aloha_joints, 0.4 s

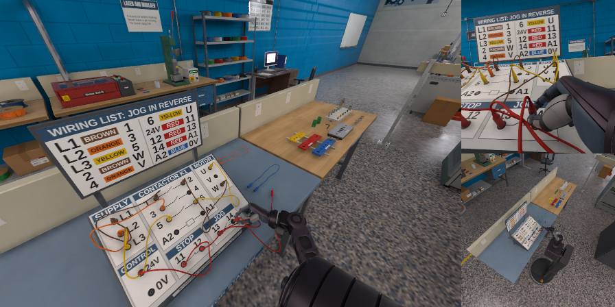R joints -15 18 43 91 104 -65 -37, 373 -346 102, 49 71 -51, 85 -25 46, 2, tips 12 29 105, 14 49 106, 6 38 52, -9 36 47, -18 35 43. Torso joints 782. Base. Head -43 35. Camera 113 -63 670, 60 -56 -58, -69 -73 0
[-0.265, 0.314, 0.750, 1.593, 1.815, -1.136, -0.651, 0.03, 0.012, 0.029, 0.105, 0.014, 0.049, 0.106, 0.006, 0.038, 0.052, -0.009, 0.036, 0.047, -0.018, 0.035, 0.043, 0.782, 0.000, 0.000, 0.000, -0.755, 0.612]

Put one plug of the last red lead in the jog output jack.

[-0.242, 0.312, 0.738, 1.549, 1.813, -1.139, -0.684, 0.00, 0.014, 0.040, 0.102, 0.015, 0.038, 0.101, 0.006, 0.037, 0.053, -0.009, 0.036, 0.047, -0.018, 0.034, 0.043, 0.782, 0.000, 0.000, 0.000, -0.752, 0.613]
